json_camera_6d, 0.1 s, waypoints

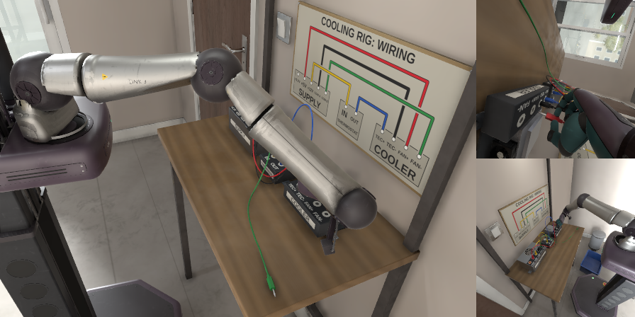R 206 66 886, 46 -2 89, -85 -31 43, 1, tips 18 34 106, 19 56 108, 7 45 62, -10 43 56, -22 42 51. Base. Camera 660, 0 -81 -58
{"arm": {"position": [0.206, 0.066, 0.886], "rotation": [-0.271, 0.950, 0.156, -0.848, -0.312, 0.428], "gripper": 0.001, "thumb": [0.018, 0.034, 0.106], "index": [0.019, 0.056, 0.108], "middle": [0.007, 0.045, 0.062], "ring": [-0.010, 0.043, 0.056], "little": [-0.022, 0.042, 0.051]}, "base": [0.000, 0.000, 0.000]}

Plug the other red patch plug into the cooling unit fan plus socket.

{"arm": {"position": [0.206, 0.068, 0.887], "rotation": [-0.268, 0.951, 0.151, -0.851, -0.307, 0.425], "gripper": 0.000, "thumb": [0.019, 0.042, 0.102], "index": [0.021, 0.048, 0.104], "middle": [0.007, 0.044, 0.063], "ring": [-0.011, 0.043, 0.055], "little": [-0.021, 0.041, 0.052]}, "base": [0.000, 0.000, 0.000]}
